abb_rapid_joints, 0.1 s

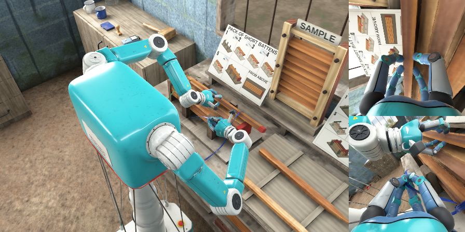R joints 16 29 -29 100 100 -54 101, 400 -53 1017, 8 97 -24, 15 -25 -96, 0, tips 0 -4 125, 7 0 126, 0 4 127, -7 0 127. L joints 83 21 -110 95 17 -75 170, 543 55 994, 86 -1 -51, -36 -71 -60, 27, tips 0 24 122, 16 0 122, 0 -16 122, -25 0 123. Torso joints 593. Base. Camera -320 -792 2093, 40 58 -71, 79 -62 -6
T_ROB_R: MoveAbsJ [16.4,28.6,-28.9,99.8,99.5,-54.3,101.2], vmax, fine, tool0;
T_ROB_R: g_MoveTo 0.0;
T_ROB_R: Set_thumb [0.0,-3.9,125.1];
T_ROB_R: Set_index [7.3,0.0,125.6];
T_ROB_R: Set_middle [0.0,4.1,126.9];
T_ROB_R: Set_ring [-6.8,0.0,126.6];
T_ROB_L: MoveAbsJ [83.5,21.1,-110.4,95.5,17.1,-75.4,170.3], vmax, fine, tool0;
T_ROB_L: g_MoveTo 27.2;
T_ROB_L: Set_thumb [0.0,24.2,121.9];
T_ROB_L: Set_index [16.4,0.0,122.0];
T_ROB_L: Set_middle [0.0,-16.4,121.8];
T_ROB_L: Set_ring [-25.2,0.0,122.8];
Set_torso [592.8];
Set_base [0.0,0.0,0.0];

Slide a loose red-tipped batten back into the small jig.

T_ROB_R: MoveAbsJ [16.4,28.7,-28.9,100.0,99.5,-54.3,101.5], vmax, fine, tool0;
T_ROB_R: Set_thumb [0.0,14.7,113.6];
T_ROB_R: Set_index [-18.5,0.0,107.2];
T_ROB_R: Set_middle [0.0,-23.7,110.5];
T_ROB_R: Set_ring [19.8,0.0,108.5];
T_ROB_L: MoveAbsJ [82.5,21.5,-109.3,95.5,16.4,-75.8,169.0], vmax, fine, tool0;
T_ROB_L: g_MoveTo 24.1;
T_ROB_L: Set_thumb [0.0,25.3,121.9];
Set_torso [591.4];
